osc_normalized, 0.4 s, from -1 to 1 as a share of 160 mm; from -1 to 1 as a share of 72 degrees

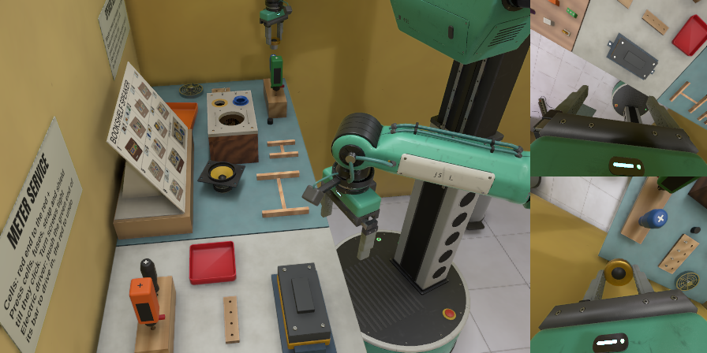R 131 -774 214, 0 0 -100, 96 28 0, 50. L 549 290 333, 0 0 -100, 0 -100 0, 110. Base. Camera 938 737 963, -34 -68 -65, -89 46 -1

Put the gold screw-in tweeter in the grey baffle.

[0.453, 0.293, 0.081, -0.002, 0.002, 0.471, 0.27, 0.000, -0.002, 0.000, 0.000, 0.000, 0.000, -1.00, 0.000, 0.000, 0.000]
